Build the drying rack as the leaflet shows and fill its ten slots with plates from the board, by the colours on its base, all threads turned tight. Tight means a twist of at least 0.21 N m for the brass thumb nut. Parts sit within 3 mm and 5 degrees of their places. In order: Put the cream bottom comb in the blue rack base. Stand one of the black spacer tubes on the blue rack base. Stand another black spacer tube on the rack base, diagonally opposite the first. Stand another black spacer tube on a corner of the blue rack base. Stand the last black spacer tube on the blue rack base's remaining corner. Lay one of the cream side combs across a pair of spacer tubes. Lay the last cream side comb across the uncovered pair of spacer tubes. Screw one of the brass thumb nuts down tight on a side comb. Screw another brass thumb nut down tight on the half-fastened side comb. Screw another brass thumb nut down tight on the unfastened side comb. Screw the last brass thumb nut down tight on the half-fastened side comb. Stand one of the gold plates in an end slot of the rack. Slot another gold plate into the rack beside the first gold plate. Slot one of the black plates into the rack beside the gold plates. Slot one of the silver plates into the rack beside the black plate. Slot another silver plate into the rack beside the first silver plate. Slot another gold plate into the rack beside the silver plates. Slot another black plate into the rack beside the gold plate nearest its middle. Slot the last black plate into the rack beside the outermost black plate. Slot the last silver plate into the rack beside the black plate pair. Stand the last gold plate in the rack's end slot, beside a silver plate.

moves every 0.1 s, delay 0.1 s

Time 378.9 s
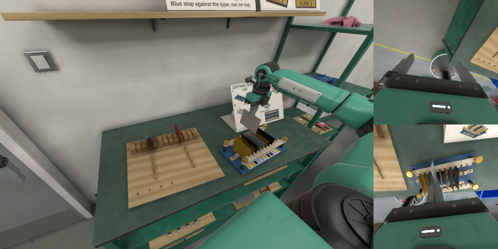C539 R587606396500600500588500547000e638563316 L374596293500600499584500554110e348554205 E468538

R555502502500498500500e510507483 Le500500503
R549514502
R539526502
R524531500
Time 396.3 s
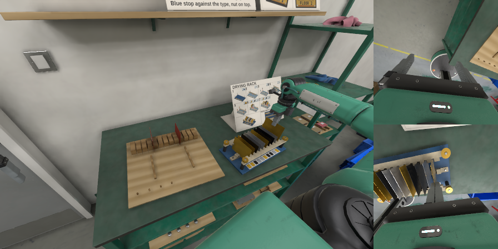C539 R619623400500600499588500548000e641565309 L374596293500600499584500554110e348553205 E468538

R499502499
R500502499
R500500499
hold
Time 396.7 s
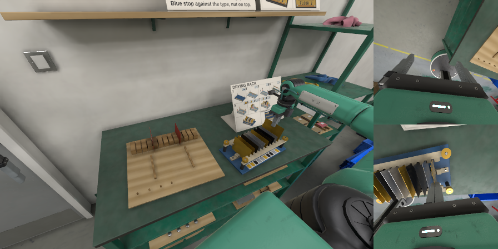C539 R619624400500600500588500548000e642565309 L374596293500600499584500554110e348553205 E468538

hold
R500506499
R500514499
R500518498
R500517498
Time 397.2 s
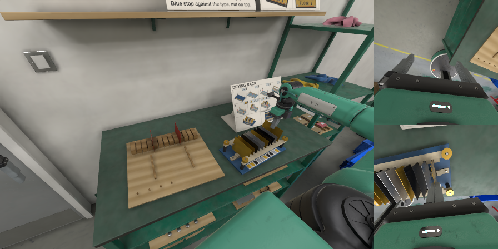C539 R619628400500600499588500548000e641565310 L374596293500600499584500554110e348553205 E468538

R499513499
R499510499
R499507499
R500506499
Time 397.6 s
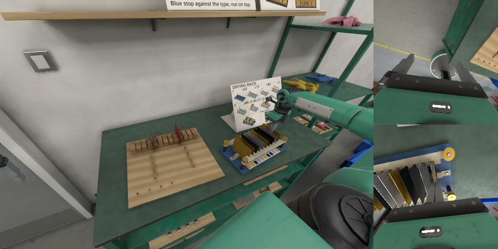C539 R618635400500600499588500548000e641565310 L374596293500600499584500554110e348553205 E468538

R500503499
hold
hold
R500501499500500500513
hold
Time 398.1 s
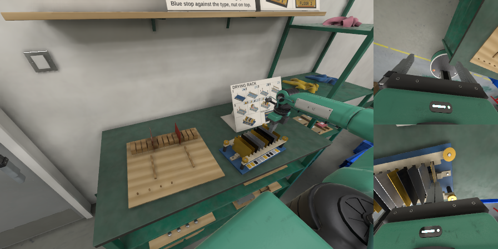C539 R619635400500600500588500548000e641565311 L374596293500600499584500554110e348553206 E468538

hold
R500498498
hold
hold
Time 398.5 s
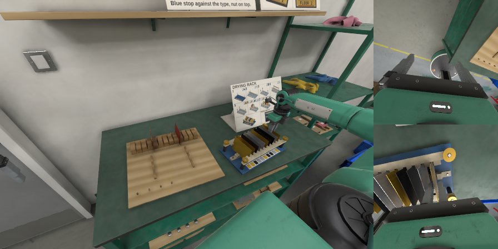C539 R618636400500600500588500548013e641565311 L374595293500600499584500554110e348553205 E468538

hold
R500488499
R500477497
R496467491e504505492 Le500500502
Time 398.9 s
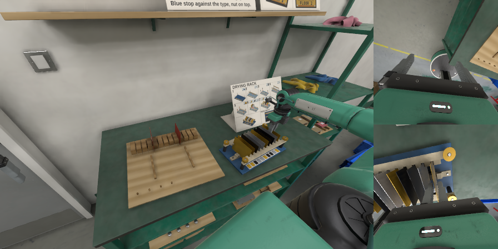C539 R619633400500600500588500548013e641565310 L374595293500600499584500554110e348553205 E468538

R492462483501499500540
R488461475501499500540
R486464468500500500540
R484467465499500500535
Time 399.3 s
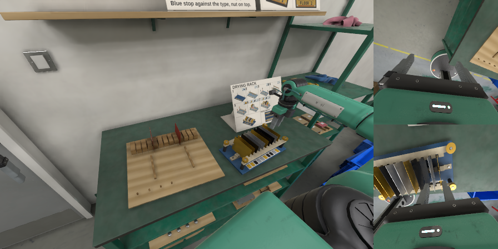C539 R615618393500600501587499549056e645567302 L374595293500600499584500554110e348553205 E468538

R483469464e506507483
R483470463e505509484
R483474464
R486484469
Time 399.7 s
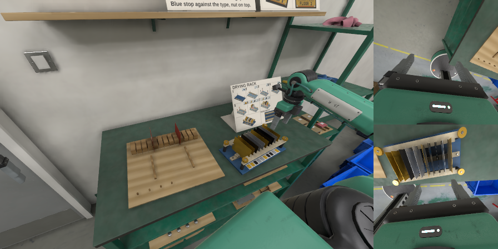C539 R608606378500600501587500549080e648571294 L374596293500600499584500554110e348554206 E468538

R489493477
R494498487
hold
hold
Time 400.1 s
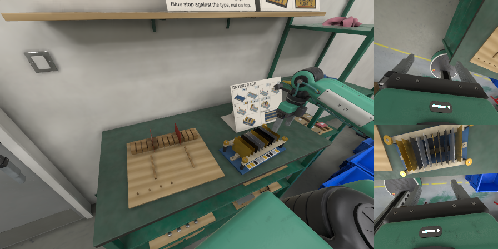C539 R605604371500600500587500549080e648572291 L374596293500600499584500554110e348554206 E468538

hold
hold
hold
hold
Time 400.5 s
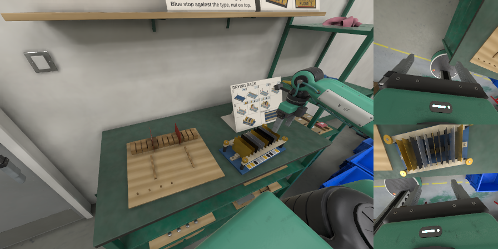C539 R605604371500600500587500549080e648572291 L374596293500600499584500554110e348554206 E468538

hold
hold
hold
hold
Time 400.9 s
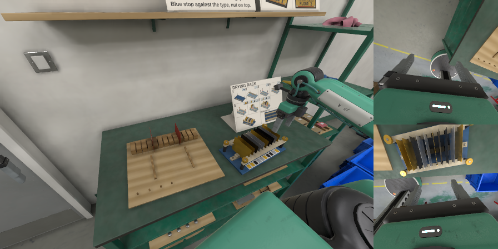C539 R605604371500600500587500549080e648572291 L374596293500600499584500554110e348554206 E468538

hold
hold
hold
hold
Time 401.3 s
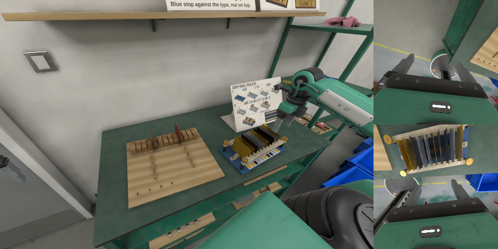C539 R605604371500600500587500549080e648572292 L374596293500600499584500554110e348554206 E468538

done
